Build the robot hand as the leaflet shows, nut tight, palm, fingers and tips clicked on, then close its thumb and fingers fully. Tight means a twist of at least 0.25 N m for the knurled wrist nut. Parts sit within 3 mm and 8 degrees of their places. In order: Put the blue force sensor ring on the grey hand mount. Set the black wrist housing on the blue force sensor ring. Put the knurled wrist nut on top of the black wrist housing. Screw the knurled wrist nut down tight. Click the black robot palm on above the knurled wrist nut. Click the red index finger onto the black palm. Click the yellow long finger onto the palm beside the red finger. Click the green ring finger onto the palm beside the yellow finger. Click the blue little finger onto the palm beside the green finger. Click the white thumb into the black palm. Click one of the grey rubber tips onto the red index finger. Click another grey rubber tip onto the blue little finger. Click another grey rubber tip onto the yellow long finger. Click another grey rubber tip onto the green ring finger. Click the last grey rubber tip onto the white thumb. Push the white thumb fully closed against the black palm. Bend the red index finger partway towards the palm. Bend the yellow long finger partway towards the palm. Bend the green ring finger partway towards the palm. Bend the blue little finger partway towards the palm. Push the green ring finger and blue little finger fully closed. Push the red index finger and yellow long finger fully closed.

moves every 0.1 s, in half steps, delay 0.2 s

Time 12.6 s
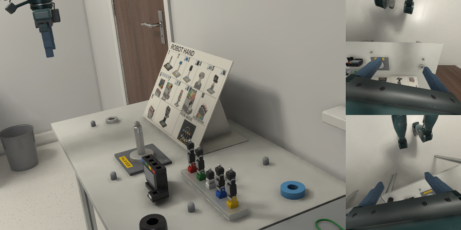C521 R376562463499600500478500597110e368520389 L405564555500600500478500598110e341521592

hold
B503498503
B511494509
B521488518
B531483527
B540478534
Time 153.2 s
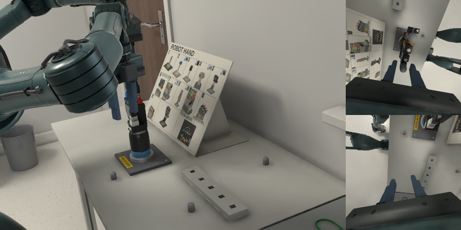C521 R468586468499600501570500572040e467543394 L462579536500600500409500459034e397525574

R477552536500462498500 L485456534e474476514
R471564545500452500500 L472474563
R466572552500446500500 L468490582
R465576555500444500500 L474506589
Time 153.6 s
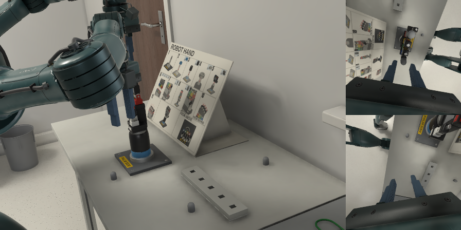C521 R466591471500600500561500580040e469543398 L461573537500600500409500459034e394522575

R467576556500444500500e534510575 L485518591
R466576554500444500500e530510582 L497528591
R465576555502442500500 L509534590
R465576555502442502500 L516538587
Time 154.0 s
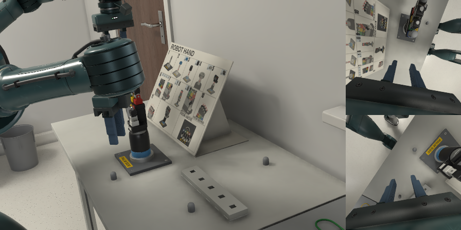C521 R458609484500600499519501598040e477544413 L455572558500600500409500459034e385523585

R468572552500446502500 L522540583
R473564547500452500500 L522538577502500500500
R479550535502462500500 L518532564
R483536524502474500500 L514522546
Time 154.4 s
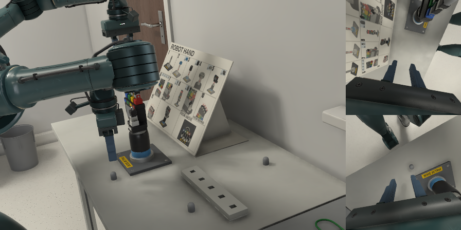C521 R450626496499600500476500597040e482550431 L458580576500600499409499459034e384530590

R490518512502486500500 L507512525
hold
hold
hold
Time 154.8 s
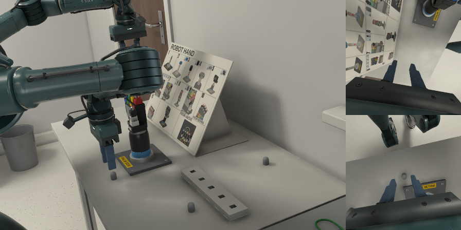C521 R447634502500600500456500590040e482555440 L461586587500600500409500459034e386534590

R500500502
hold
hold
hold
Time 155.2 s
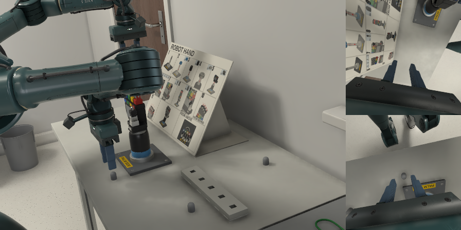C521 R447634502500600500456499590040e482555440 L461586587500600500409500459034e386534591

R502522502500500500491
R505542503e499516515
R505548503
R505542503
R502526502
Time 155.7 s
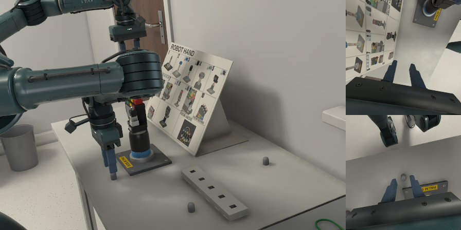C521 R447639502500600500456500590031e482556442 L461586587500600500409500458034e385534591

hold
hold
R500500500500500500479
hold
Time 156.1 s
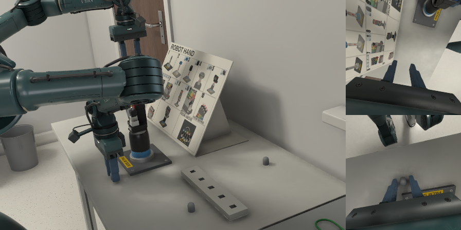C521 R448644503500600500456499590031e482560443 L461585587500600500409500459034e386534590

hold
hold
hold
hold
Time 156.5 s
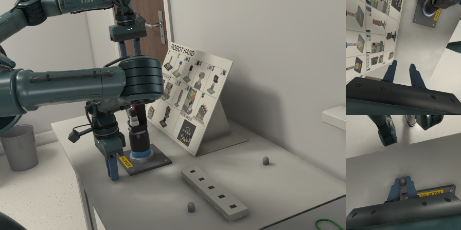C521 R448645503500600500456499590016e482560443 L461586587500600500409500459034e386534590

R500500500500500500495
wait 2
R500498500
R500490500
R500464500
R502444500
R500458500
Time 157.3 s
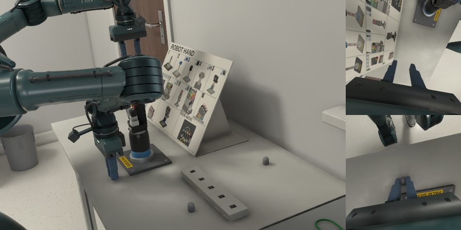C521 R448644503500600500456499590015e482559443 L461586587500600500409500459034e386534590

hold
hold
R500500500
R500496500500502500500
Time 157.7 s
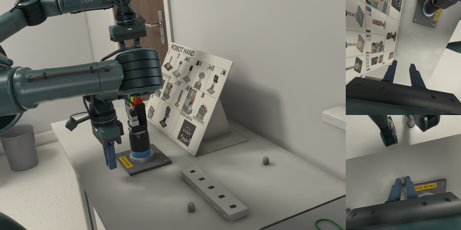C521 R448636503500600501456499590015e482555441 L461585587500600500409500459034e386534590

R499472504500514500500
R498444509500526500500
R495418513498538500500 L500500500
R493402516498548500500e493446506
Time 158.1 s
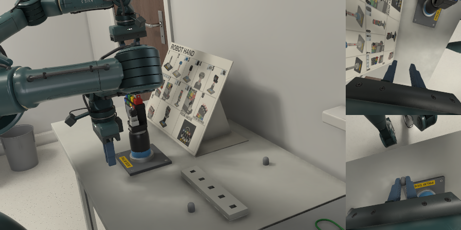C521 R448632503500600501463499593015e482554441 L461586587500600500409500459034e386534590

R493394516500552500500e489440506
R493394516500552500500e487440505
R494394518500550500500e485442505
R492394518500550500500e483442506
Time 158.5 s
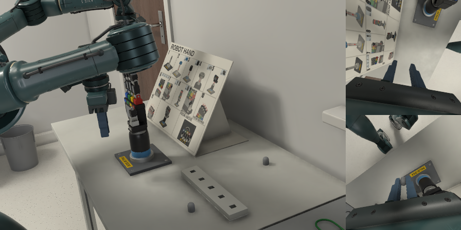C521 R446610507500600500497500600015e481543441 L461585587500600500409500459034e386534590

R494394518500552502500e480442504
R495396517500552502500
R502402520498552500500
R511414524498550500500
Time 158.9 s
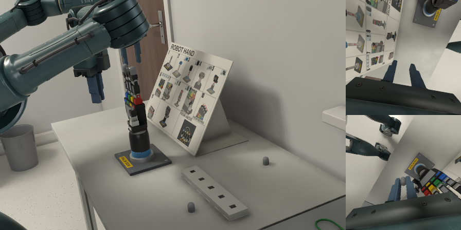C521 R444587510500600501535499594015e477530442 L461585587500600500409500459034e386534590

R528430527500550500500
R545448531500550500500
R567468537500550500500e489484517
R580488540500548498500e492492520
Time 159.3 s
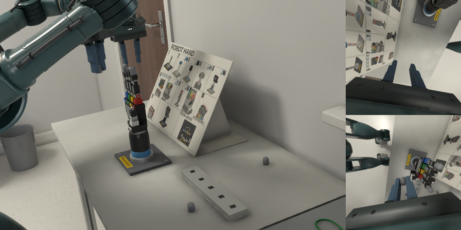C521 R447571515499600500564500577015e473521444 L461586587500600500409500458034e386534590

R575498535502540498500
R557500527502530498500
R532500516
R511502506500504500500
